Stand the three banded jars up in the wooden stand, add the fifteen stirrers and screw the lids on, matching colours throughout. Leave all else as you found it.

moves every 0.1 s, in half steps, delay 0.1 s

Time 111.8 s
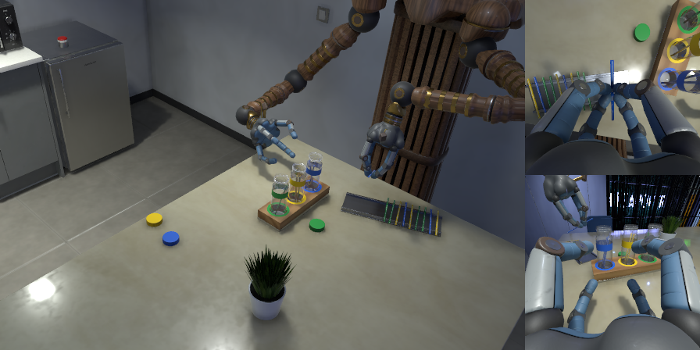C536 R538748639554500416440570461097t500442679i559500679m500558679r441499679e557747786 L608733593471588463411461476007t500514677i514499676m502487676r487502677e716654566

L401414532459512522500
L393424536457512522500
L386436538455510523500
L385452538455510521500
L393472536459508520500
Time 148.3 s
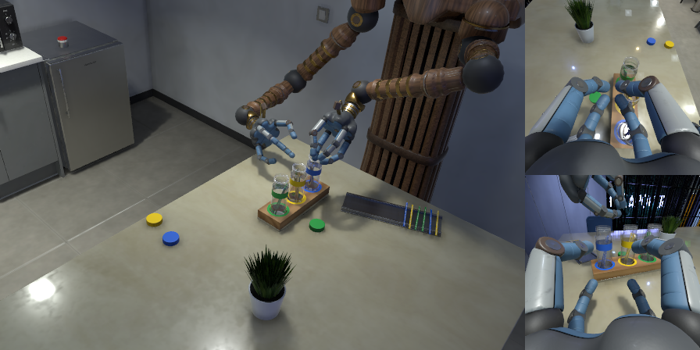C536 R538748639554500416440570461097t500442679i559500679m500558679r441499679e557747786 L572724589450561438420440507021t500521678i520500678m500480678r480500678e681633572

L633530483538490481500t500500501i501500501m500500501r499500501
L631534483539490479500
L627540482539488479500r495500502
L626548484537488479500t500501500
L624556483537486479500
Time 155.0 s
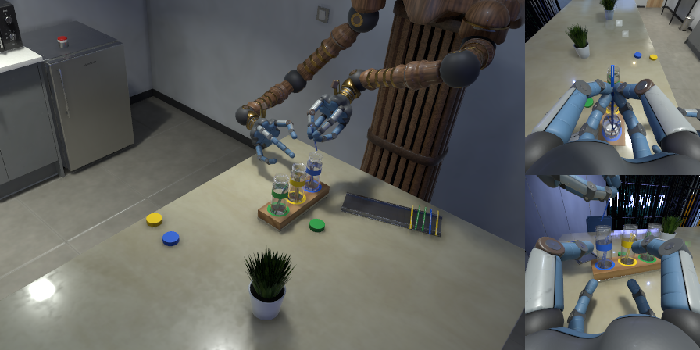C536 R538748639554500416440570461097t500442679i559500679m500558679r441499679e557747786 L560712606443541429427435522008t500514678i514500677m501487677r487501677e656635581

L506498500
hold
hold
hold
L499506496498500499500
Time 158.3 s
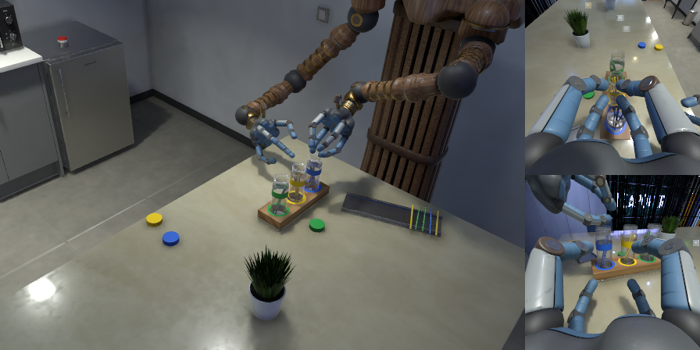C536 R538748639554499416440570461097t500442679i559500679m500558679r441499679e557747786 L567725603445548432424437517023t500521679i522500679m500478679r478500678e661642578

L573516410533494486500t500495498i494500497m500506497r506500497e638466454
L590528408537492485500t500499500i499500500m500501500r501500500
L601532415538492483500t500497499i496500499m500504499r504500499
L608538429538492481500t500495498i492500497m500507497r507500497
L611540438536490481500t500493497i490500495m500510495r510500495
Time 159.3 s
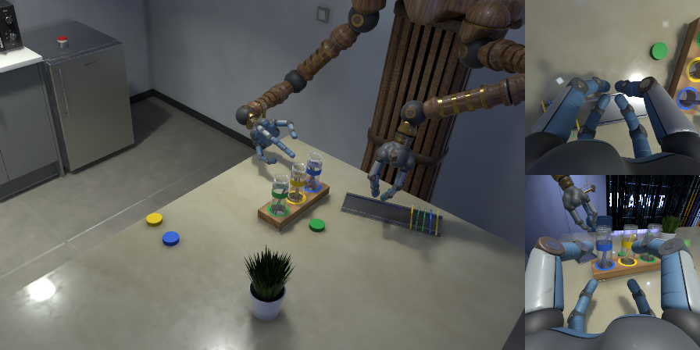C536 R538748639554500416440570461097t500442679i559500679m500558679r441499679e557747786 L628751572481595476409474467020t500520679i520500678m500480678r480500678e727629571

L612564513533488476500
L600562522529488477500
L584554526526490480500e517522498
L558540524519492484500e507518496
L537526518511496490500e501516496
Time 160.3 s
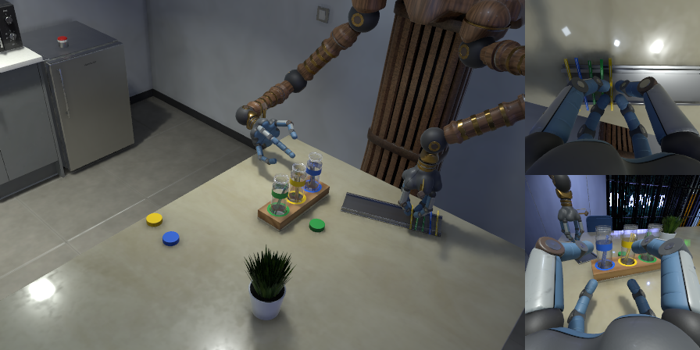C536 R538748639554500416440570461097t500442679i559500679m500558679r441499679e557747786 L651766579501600500411500455020t500520679i520500678m500480678r480500679e735634571

hold
L502512501499496502500
L502526501501494502500
L500530500
L498526499
L490516506
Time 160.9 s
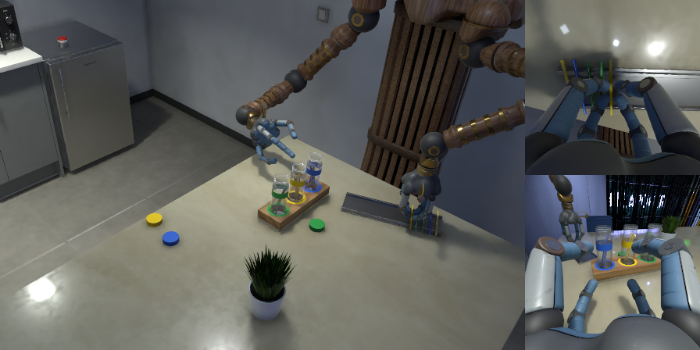C536 R538748639554500416440570461097t500442679i559500679m500558679r441499679e557747786 L651772578500600500412500453020t500520679i520500678m500480678r480500679e735640570

L481504509
L488502507
L501508502t500497500i498500501m500502501r502500501
L508510500t500495500i496500501m500504501r504500501
L504508501i495500500m500505500r505500500
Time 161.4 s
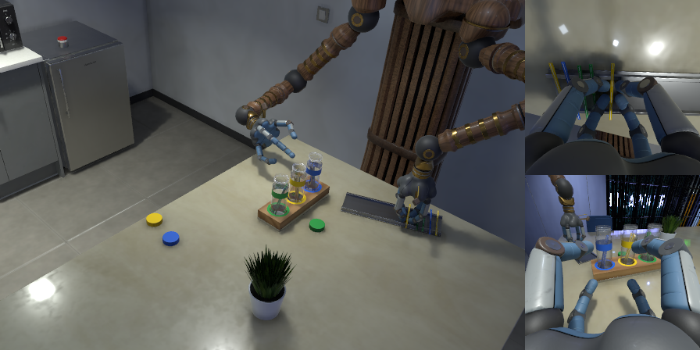C536 R538748639554500416440570461097t500442679i559500679m500558679r441499679e557747786 L649774579500600500412500453018t500519679i520500679m500480679r480500679e733642569

Lt500497499i496500498m500504498r505500498
Lt500494497i489500495m500509496r511500495
Lt500491495i486500493m500512493r513500493
L501502504m499511494r510499495
Lt500494497i491502495m498508495r507498496
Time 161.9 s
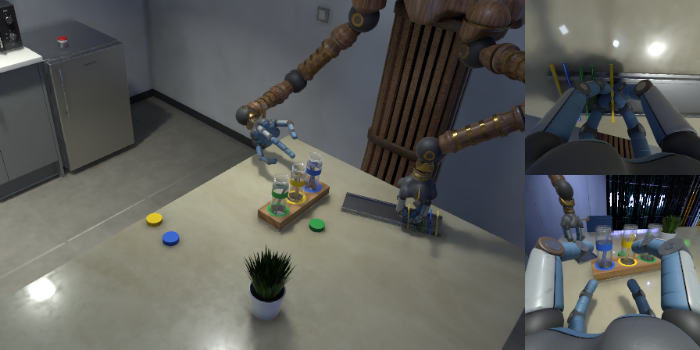C536 R538748639554500416440570461097t500442679i559500679m500558679r441499679e557747786 L649775579500600500412500453007t500513678i515499678m502486677r487501678e733643569

L501492504t500495497i492502496m498507496
L498482501499500502500i492503496r506497497e496484501
L490462491495502505500i493503496r505497497
L480442480490504508500m497507496
L465424468485506510500
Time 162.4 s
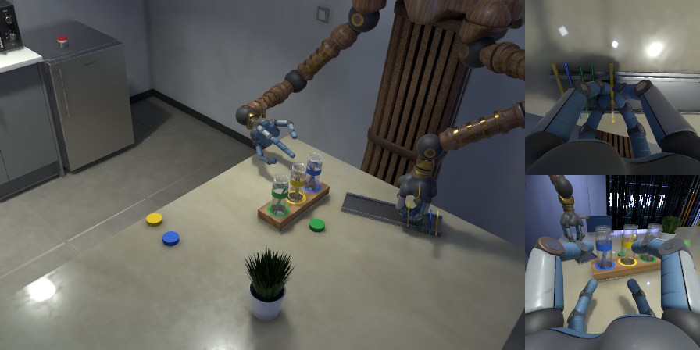C536 R538748639554500416440570461097t500442679i559500679m500558679r441499679e557747786 L647769577497600497411496454007t500513678i515499678m502486677r487501678e734636570

L448414463479508515500
L432412461475510516500t500494497i492504496m497508496r507497496e485450509
L420414465475510518500e471456507
L408420474473510518500e469482498
L399426482472510520500e472520488
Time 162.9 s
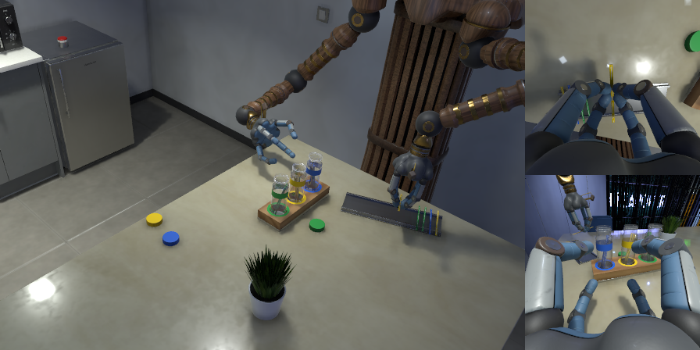C536 R538748639554500416440570461097t500442679i559500679m500558679r441499679e557747786 L629746566482596478410475464007t500513678i515499678m501486677r487501677e730625573

L395432489470510519500i492505496r506496497e458526485
L392438494471510517500
L387444503471510517500
L385448511469510517500m496507496r505496497
L383452519469510517500
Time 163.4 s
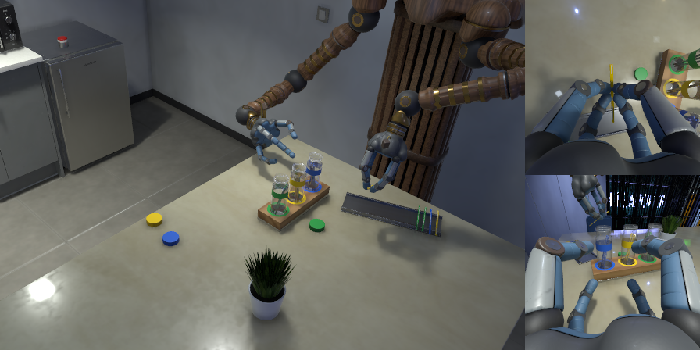C536 R538748639554500416440570461097t500442679i559500679m500558679r441499679e557747786 L599729563465583456413454482007t500513678i515499678m501486678r486501678e713628570

L382456525469508517500t501495497i493505496
L384460531469508517500
L387464543469508517500
L391468554467506516500t501494497i493506496r506495497
L398474564467506514500i492506496
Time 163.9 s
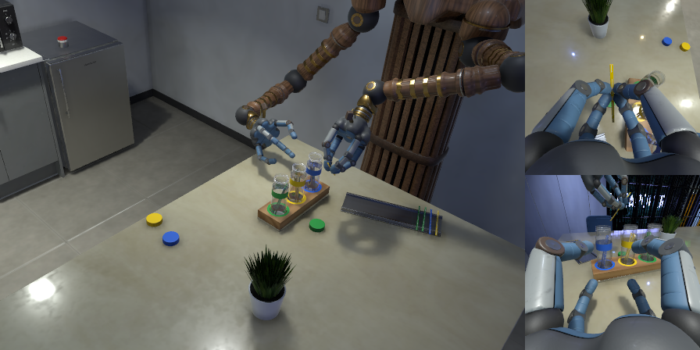C536 R538748639554500416440570461097t500442679i559500679m500558679r441499679e557747786 L566717571450562439420440504008t500514678i515499678m501486677r486501678e683633571

L416480569470506513500t501493497m496508496
L435486566475504510500
L458490551483502508500t501494496m496507496e426514528
L479496534488502505500t501495497i493505497m496506497r505496498
L496498515t501495497i494504497m496505497r504496498
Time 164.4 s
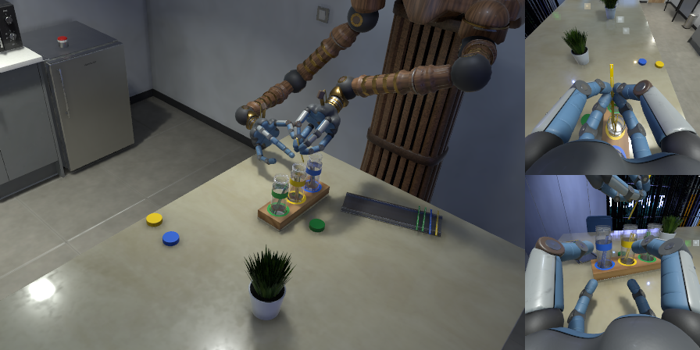C536 R538748639554500416440570461097t500442679i559500679m500558679r441499679e557747786 L546712586443542429426436520008t500513678i515500678m501486678r486501678e660636579

Lt501495497
Lt501495497
Lt501495497
L502500501
L499506498t501495497i494505496m495507496
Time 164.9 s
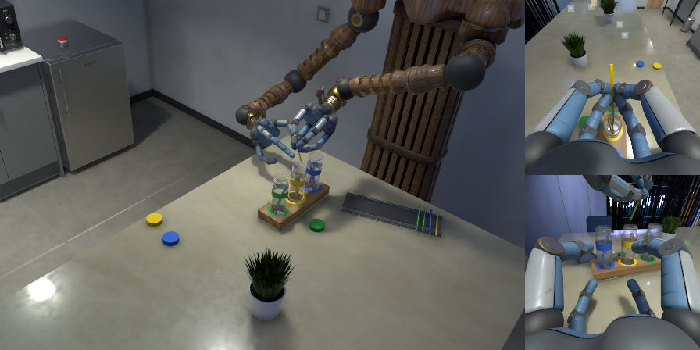C536 R538748639554500416440570461097t500442679i559500679m500558679r441499679e557747786 L546712587443541429427436522008t500514678i515499679m501486678r486500678e659637579

L497514495498502499500t501494497i493505496
L499528496t501494497r505496497
L502542501501502498500t501493497i492506496m496508496r506495497
L508550508t501494497
L515550514t501495497i494504497m497506497r504496498
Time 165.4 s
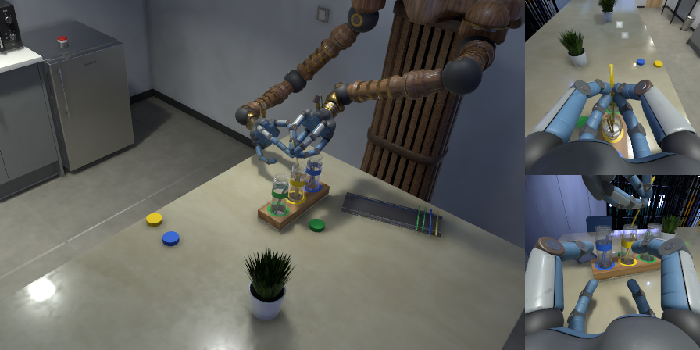C536 R538748639554500416440570461097t500442679i559500679m500558679r441499679e557747786 L545720587442541429426437523008t500513678i515499678m501486678r486500678e657643579

L513536514t500498499i498501499m499502499r502499499
L510524511t500501500i501500500m500499500r499500500
L507510504t500502500m500499500
L506502502t500502500i502501500m499498500r498500500
Lt500502500i502501500m499497500r497499500
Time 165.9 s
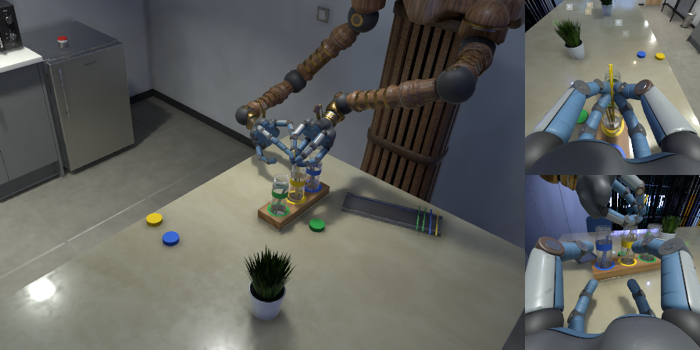C536 R538748639554500416440570461097t500442679i559500679m500558679r441499679e557747786 L547727589442541430426437523011t500515678i516499679m501484678r485501678e656647579

Lt500506500i506501500m499494500r494499500
Lt500506500i506501500m499494500r494499500
Li504501500
Lm500498501r497500501
Lm500499501
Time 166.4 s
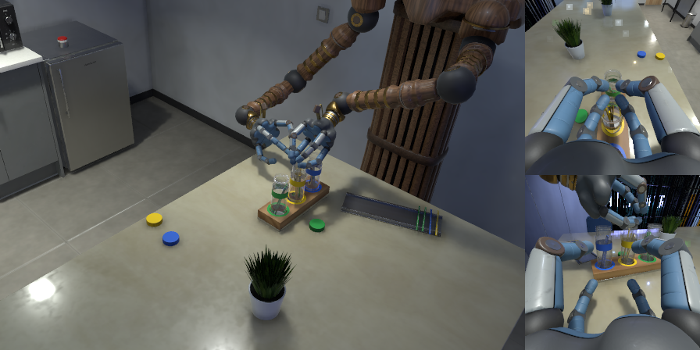C536 R538748639554500416440570461097t500442679i559500679m500558679r441499679e557747786 L547727589442541430426437523024t500522678i522500678m500478678r478500678e656647579

hold
hold
hold
hold
Lt500503500i502500500m500498500r498500500
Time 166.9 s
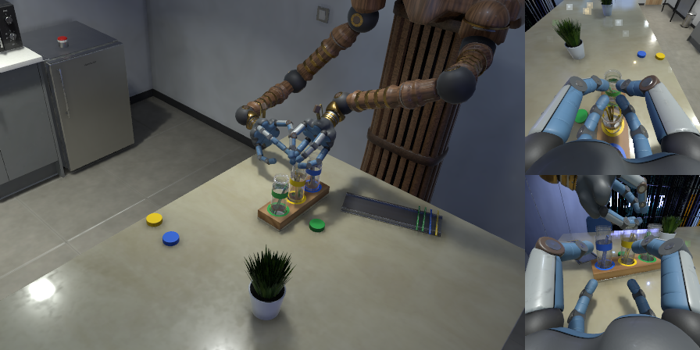C536 R538748639554500416440570461097t500442679i559500679m500558679r441499679e557747786 L547727589442541430426437523025t500522678i522500678m500477679r477500679e656647579

hold
hold
hold
hold
L510490503i501500500
L519484505502500499500t500498500i498500500m500503500r503500500
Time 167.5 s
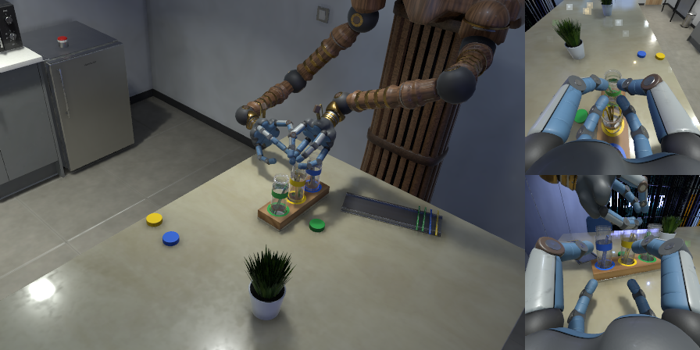C536 R538748639554500416440570461097t500442679i559500679m500558679r441499679e557747786 L548726590442542430426437523030t500525678i524500678m500475679r475500679e657647579

L541480502507498496500t500496500i496500500m500504500r504500500
L565478498514498495500m500504500
L593486492521496491500t500499500i497500499m500504499r504500499
L616496485528494487500t500496498i493500497m500508496r508500496
L625506481533494486500t500499500i499500500m500502499r502500499e622464468
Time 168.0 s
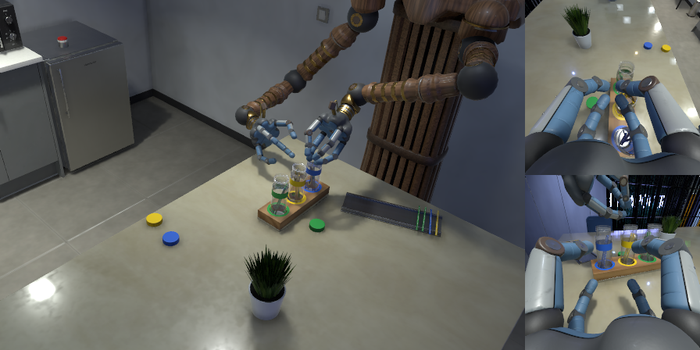C536 R538748639554500416440570461097t500442679i559500679m500558679r441499679e557747786 L567724589448556436421439511020t500521678i519500678m500482678r482500678e675639572

L628516478533494484500t500497499i496500498m500505498r504500498
L628522478534492482500t500495497i492500496m500507496r507500496
L627528480534490482500t500501501i503500502m500496502r496500502
L625532479534490482500i505500503r494500503
L625538479534492482500
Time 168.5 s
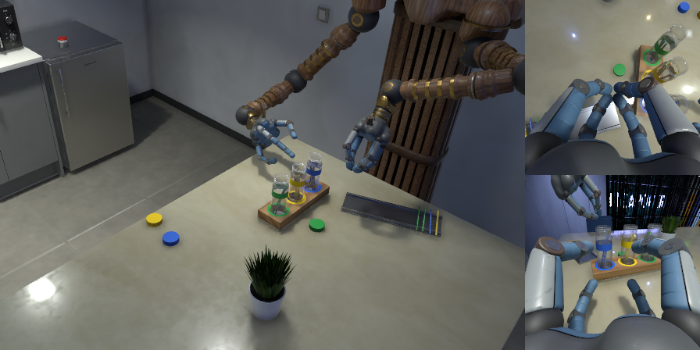C536 R538748639554500416440570461097t500442679i559500679m500558679r441499679e557747786 L605732583464582455412454486019t500520678i519500678m500481678r481500678e710632569

L623542479534490482500t500501501
L623546479532490481500
L620554478532490480500
L613562478532488480500
L604570482530488479500
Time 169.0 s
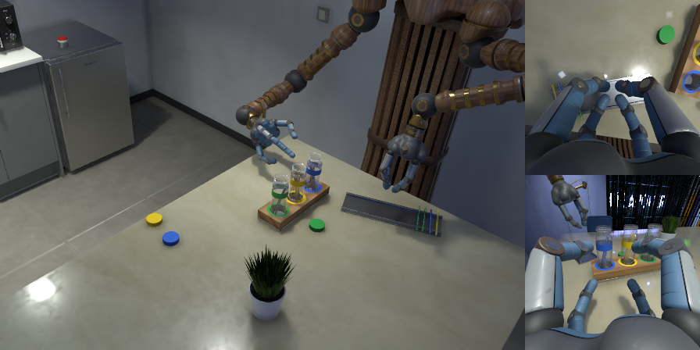C536 R538748639554500416440570461097t500442679i559500679m500558679r441499679e557747786 L634746578481595477409474469021t500520679i520500679m500480679r480500678e737630573

L597576484528490479500
L580576486526490480500
L563568488523492483500
L541552494516494488500
L525534498509496490500e487518493
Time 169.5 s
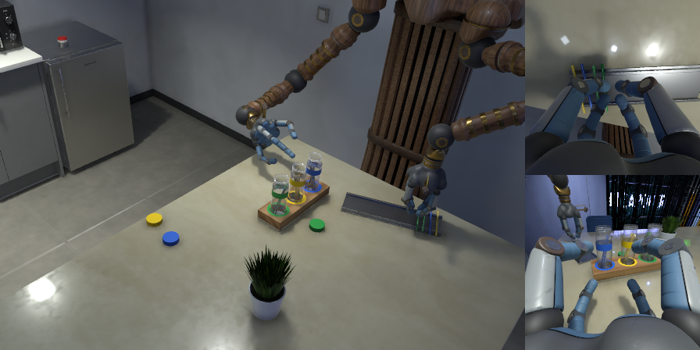C536 R538748639554500416440570461097t500442679i559500679m500558679r441499679e557747786 L655766575498600499409498458021t500520679i520500679m500480679r480500678e745638573

L512516501503498495500
hold
hold
hold
hold
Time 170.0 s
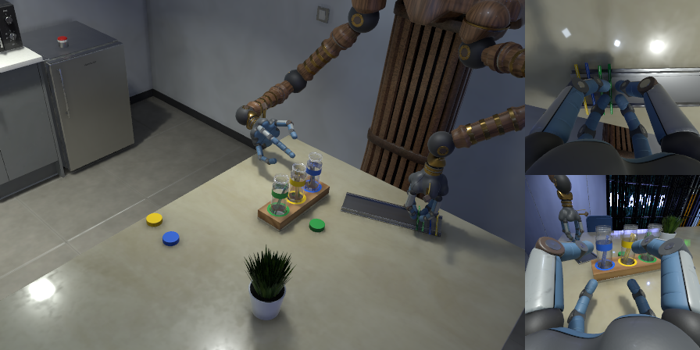C536 R538748639554500416440570461097t500442679i559500679m500558679r441499679e557747786 L656767575499600500410500457021t500520679i520500679m500480679r480500678e744639573

hold
L499498502
L499498504
L499498504
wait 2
L506510510500498500500
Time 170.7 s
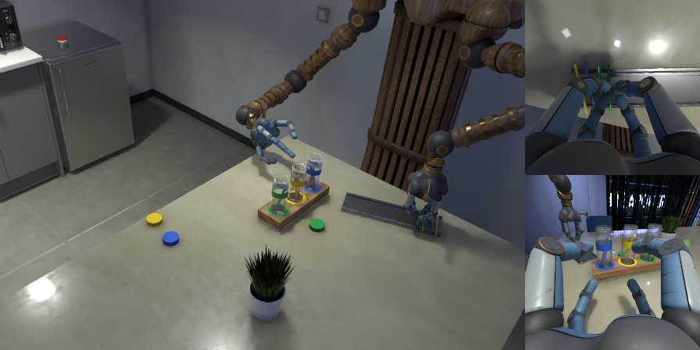C536 R538748639554500416440570461097t500442679i559500679m500558679r441499679e557747786 L655767575499600500410500457021t500520679i520500679m500480679r480500678e743639573

L510520515501494498500
L509526513
L504526509500498500500
L491516510
L481504509
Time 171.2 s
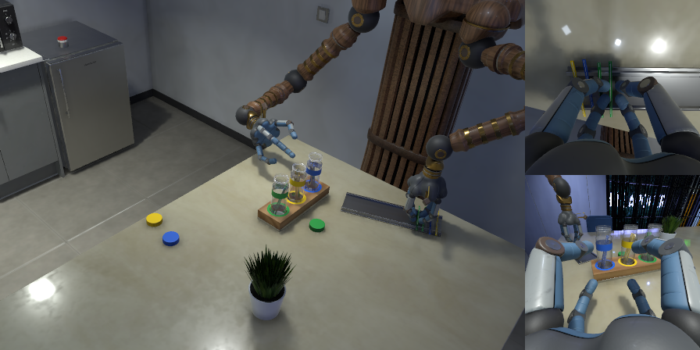C536 R538748639554500416440570461097t500442679i559500679m500558679r441499679e557747786 L657773578500600500411500454021t500520679i520500679m500480679r480500678e742644572

L488502505
L502508501t500497500i498500500m500503500r502500500
L508508502t500495500i495500500m500505500r504500500
L506508502t500495500m500505500
Lt500499499i499500499m500502499r501500499
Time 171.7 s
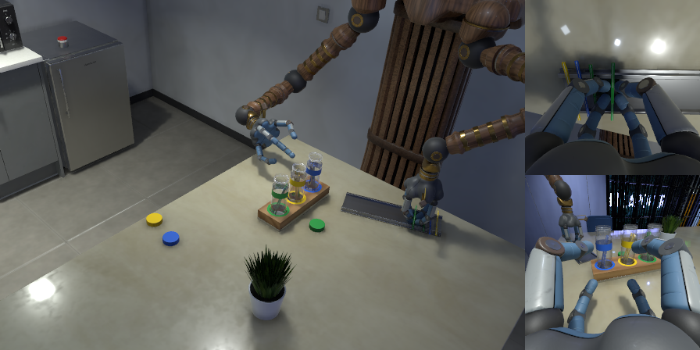C536 R538748639554500416440570461097t500442679i559500679m500558679r441499679e557747786 L655775578500600500411500455015t500517679i517500679m500483679r482500679e741646571

Lt500495497i494500496m500506496r506500497
Lt500492496i490500494m500511494r510500495
Lt500490495i488500494m500511494r512499494
L503500503t500492496i490502495m499509495
L503492503r508497495
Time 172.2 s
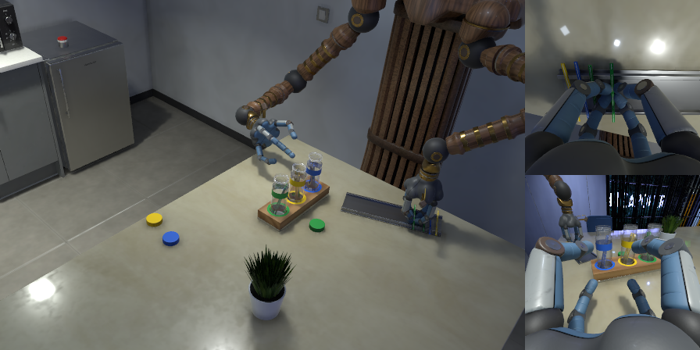C536 R538748639554500416440570461097t500442679i559500679m500558679r441499679e557747786 L655775578500600500411500455007t500514678i513498677m501487677r487502676e741646571

L501480502498500499500m498509495r507497496e492484500
L495456503495502503500e499464504
L485432502492504508500i491504495m497509495r507496496e506452510
L471410501487506511500
L456398501482508514500
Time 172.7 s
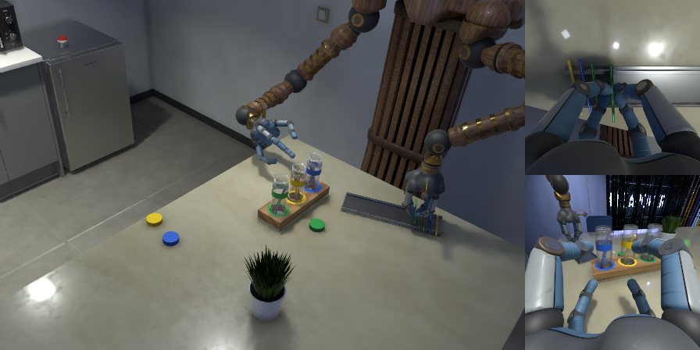C536 R538748639554500416440570461097t500442679i559500679m500558679r441499679e557747786 L653764578496600495410494456007t500514677i514498677m501487677r487502676e743635573

L440396501477508515500
L424402499477508517500i491505495r507495496
L407412498477508517500
L397422498475510516500e450504485
L389430496475510518500e445524479
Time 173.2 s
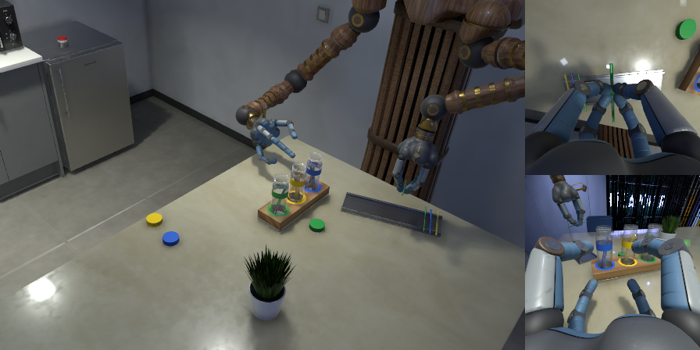C536 R538748639554500416440570461097t500442679i559500679m500558679r441499679e557747786 L629735577479594474409471469007t500514678i514499677m501487677r487502676e736625574

L388438495475508518500i491506495r507495496
L385444497473508516500
R501498502 L381450496473508516500
L379456497473508516500i491507495m496508496r507494497
L377460496473508516500
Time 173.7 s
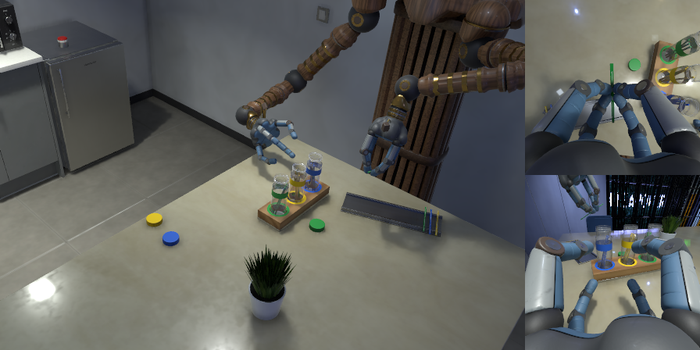C536 R538748639554500416440570461097t500442679i559500679m500558679r441499679e557747786 L600722574465583457413455483007t500514678i514499677m501487677r487502676e713626570

L377464496471508515500
L377468495471508515500
L375474494471506515500
L375478494471506515500
L373484494471506515500
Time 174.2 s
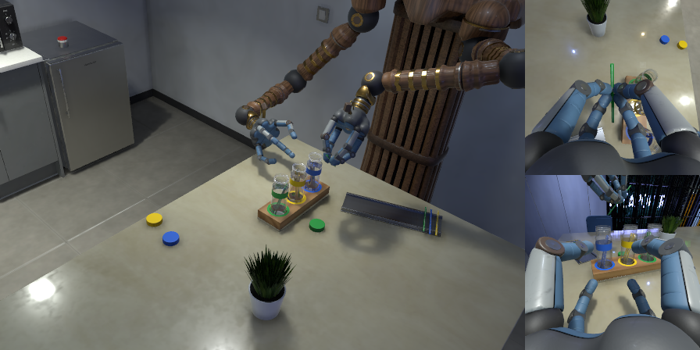C536 R538748639554500416440570461097t500442679i559500679m500558679r441499679e557747786 L561712572451562439419441504007t500514678i514499677m501487677r487501677e683631572

L378492493471506515500t501493496i491508495m495509495r507493495
L390502494474506514500e402538528
L408508494477504510500
L438512498483504508500
L465512499490502506500
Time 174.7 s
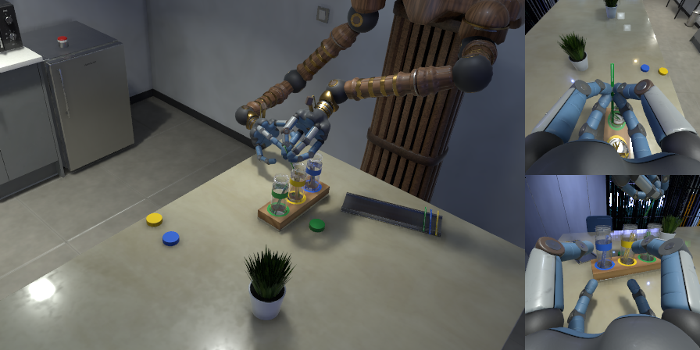C536 R538748639554500416440570461097t500442679i559500679m500558679r441499679e557747786 L534711570444544430426436519007t500514678i514499677m501487677r487501676e659639579

L488506497495502503500
L501502498
hold
hold
hold
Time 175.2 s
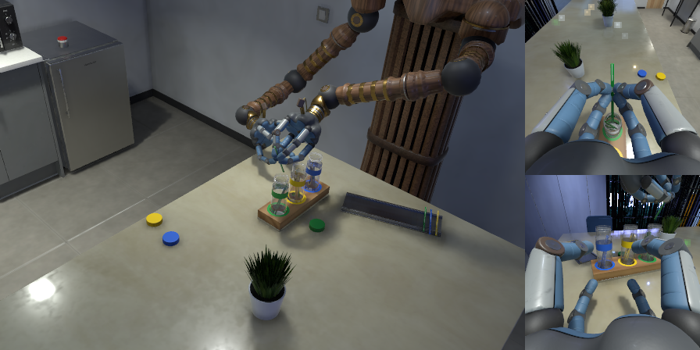C536 R538748639554500416440570461097t500442679i559500679m500558679r441499679e557747786 L530712570442541429427435522007t500514678i514499677m501487677r487501676e658641579

Lt501492496m494508495r507493496
hold
L506498500
Lt501493495m493509495
Lt501493495
Lt501493495
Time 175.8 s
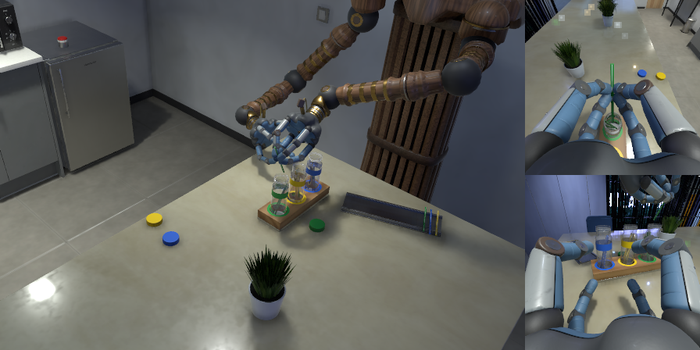C536 R538748639554500416440570461097t500442679i559500679m500558679r441499679e557747786 L531712570442541429427435522007t500514677i514499677m501487677r487501676e658641579

Lt501493496
L502502499t501493496
L499508496498500501500t501493496
L498520493496500501500t501493496
L499532496496500501500t501493496
